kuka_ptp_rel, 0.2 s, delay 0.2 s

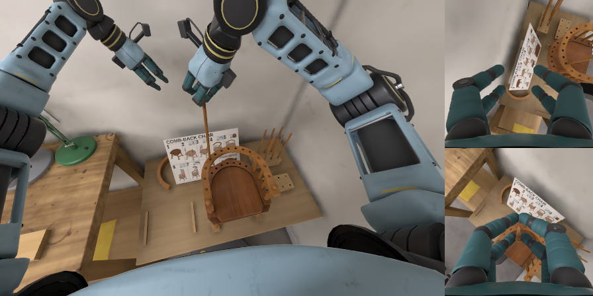R joints 89 25 -59 106 81 -96 123, 469 2 661, 34 34 -88, 70 -71 -1, 0, tips 19 -6 130, 19 7 131, -19 10 132, -19 -12 131. L joints 93 26 -70 51 98 -88 48, 646 141 616, 17 -45 -88, -93 -37 0, 42, tips 18 29 131, 19 -29 131, -19 -29 131, -19 29 131. Torso joints 804. Base. Head -8 54. Camera 127 -10 894, 57 -8 -81, -14 -99 0

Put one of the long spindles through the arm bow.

R: PTP_REL {A1 -0.58, A2 0.31, A3 -0.22, A4 0.56, A5 -0.42, A6 0.35, A7 0.09}
L: PTP_REL {A1 -0.01, A2 0.04, A3 0.00, A4 0.06, A5 0.01, A6 0.00, A7 0.02}
L: GRIP(42.2)
